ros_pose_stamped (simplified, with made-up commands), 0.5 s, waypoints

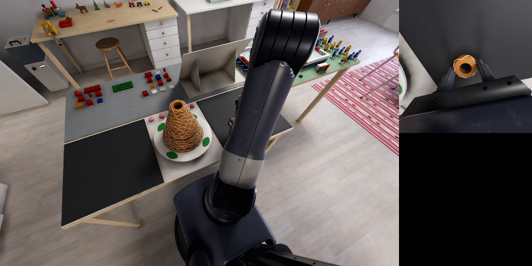R 329 -227 23, -1 1 -100, 0 -100 -1, 54. Base. Camera 5 125 694, 50 -22 -84, -40 -92 0
pose: {position: {x: 0.3286, y: -0.2266, z: 0.0229}, orientation: {x: -1.000, y: -0.002, z: 0.003, w: 0.004}}
gripper: {position: 0.0545}
base: {forward: 0.0000, left: 0.0000, turn_left: 0.000}

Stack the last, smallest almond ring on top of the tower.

pose: {position: {x: 0.3292, y: -0.2268, z: 0.0384}, orientation: {x: -1.000, y: -0.002, z: 0.003, w: 0.004}}
gripper: {position: 0.0515}
